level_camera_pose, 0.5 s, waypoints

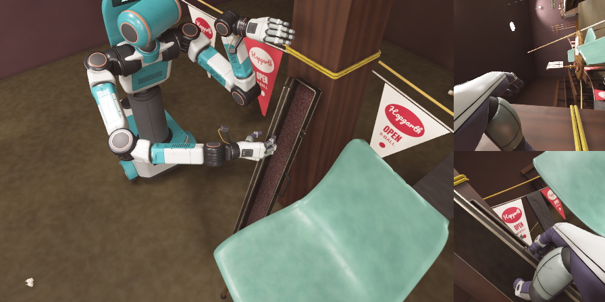R 119 933 977, 53 20 83, 84 -1 -54, 40, tips 15 20 122, 21 75 123, 4 75 123, -12 76 119, -28 77 107. L 174 614 1085, 94 32 -6, -12 52 84, 93, tips 15 25 115, 21 -118 110, 3 -119 114, -12 -120 110, -29 -115 88. Camera 1583, -2 72 70, 100 3 0
R530733494553520583584499446040t500500500i500500500m500500500r500500500l500500500 L543654521594532494488552584093t500500500i500500500m500500500r500500500l500500500

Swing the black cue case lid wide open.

R522733504573511568568478430040i500499500l501500500 L544654521594533494487552584093t499500500
